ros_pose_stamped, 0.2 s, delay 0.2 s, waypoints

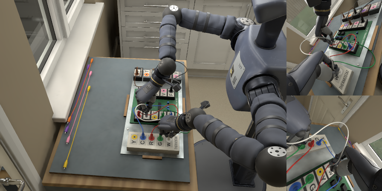R 487 105 85, 0 0 -100, 82 57 0, 0, tips 14 38 124, 24 51 126, 6 45 123, -10 42 57, -22 42 51. L 384 221 81, 0 0 -100, -81 58 0, 0, tips 15 -38 124, 23 -44 124, 6 -53 126, -10 -43 56, -22 -42 51. Base. Camera 445 889 977, 5 -70 -71, -100 -8 1
right_pose: {position: {x: 0.4869, y: 0.1048, z: 0.0852}, orientation: {x: -0.465, y: -0.885, z: -0.001, w: 0.001}}
right_gripper: {position: 0.0000}
right_thumb: {thumb_x: 0.0145, thumb_y: 0.0382, thumb_z: 0.1243}
right_index: {index_x: 0.0240, index_y: 0.0509, index_z: 0.1259}
right_middle: {middle_x: 0.0063, middle_y: 0.0450, middle_z: 0.1230}
right_ring: {ring_x: -0.0096, ring_y: 0.0415, ring_z: 0.0566}
right_little: {little_x: -0.0216, little_y: 0.0418, little_z: 0.0509}
left_pose: {position: {x: 0.3842, y: 0.2210, z: 0.0810}, orientation: {x: -0.458, y: 0.889, z: 0.000, w: 0.002}}
left_gripper: {position: 0.0000}
left_thumb: {thumb_x: 0.0152, thumb_y: -0.0382, thumb_z: 0.1237}
left_index: {index_x: 0.0233, index_y: -0.0442, index_z: 0.1236}
left_middle: {middle_x: 0.0063, middle_y: -0.0534, middle_z: 0.1262}
left_ring: {ring_x: -0.0098, ring_y: -0.0428, ring_z: 0.0559}
left_little: {little_x: -0.0219, little_y: -0.0419, little_z: 0.0511}
base: {forward: 0.0000, left: 0.0000, turn_left: 0.000}

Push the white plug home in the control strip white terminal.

right_pose: {position: {x: 0.4866, y: 0.1040, z: 0.0773}, orientation: {x: -0.464, y: -0.886, z: 0.003, w: 0.003}}
right_gripper: {position: 0.0002}
right_thumb: {thumb_x: 0.0163, thumb_y: 0.0484, thumb_z: 0.1212}
right_index: {index_x: 0.0217, index_y: 0.0433, index_z: 0.1237}
right_middle: {middle_x: 0.0053, middle_y: 0.0430, middle_z: 0.1231}
right_ring: {ring_x: -0.0096, ring_y: 0.0417, ring_z: 0.0565}
right_little: {little_x: -0.0213, little_y: 0.0419, little_z: 0.0507}
left_pose: {position: {x: 0.3837, y: 0.2214, z: 0.0769}, orientation: {x: -0.458, y: 0.889, z: -0.001, w: -0.004}}
left_thumb: {thumb_x: 0.0160, thumb_y: -0.0478, thumb_z: 0.1207}
left_index: {index_x: 0.0222, index_y: -0.0417, index_z: 0.1228}
left_middle: {middle_x: 0.0058, middle_y: -0.0463, middle_z: 0.1230}
left_ring: {ring_x: -0.0101, ring_y: -0.0421, ring_z: 0.0565}
left_little: {little_x: -0.0215, little_y: -0.0419, little_z: 0.0511}
base: {forward: 0.0000, left: 0.0000, turn_left: -0.001}
